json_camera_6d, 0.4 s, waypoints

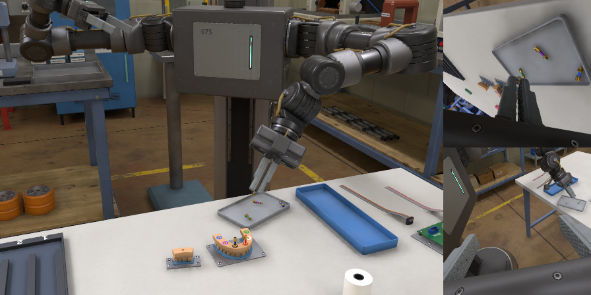R -272 -315 1179, 89 46 -2, -15 27 -95, 110. L 76 83 941, -46 87 -19, 88 47 0, 5. Camera 480, 0 -93 -37
{"right": {"position": [-0.272, -0.315, 1.179], "rotation": [0.433, -0.848, -0.306, -0.153, 0.265, -0.952], "gripper": 0.110}, "left": {"position": [0.076, 0.083, 0.941], "rotation": [-0.094, 0.170, 0.981, 0.882, 0.471, 0.002], "gripper": 0.005}}

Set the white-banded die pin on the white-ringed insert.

{"right": {"position": [-0.272, -0.316, 1.179], "rotation": [0.433, -0.848, -0.305, -0.153, 0.265, -0.952], "gripper": 0.110}, "left": {"position": [0.076, 0.079, 0.939], "rotation": [-0.777, -0.290, 0.559, 0.426, 0.411, 0.806], "gripper": 0.004}}
